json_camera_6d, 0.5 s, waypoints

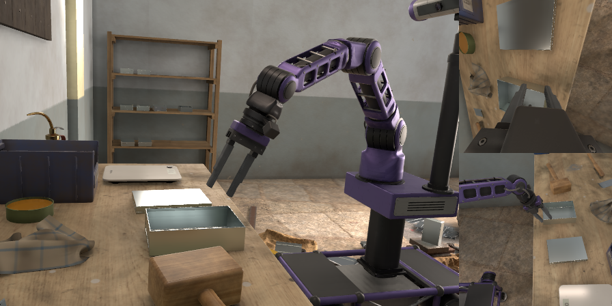R -17 71 859, -47 88 6, 85 43 31, 38. Camera 317, 6 -98 -19
{"arm": {"position": [-0.017, 0.071, 0.859], "rotation": [-0.249, -0.196, 0.949, 0.846, 0.434, 0.311], "gripper": 0.038}}

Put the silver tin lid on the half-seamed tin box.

{"arm": {"position": [-0.087, 0.058, 0.954], "rotation": [-0.286, -0.191, 0.939, 0.535, 0.781, 0.322], "gripper": 0.038}}
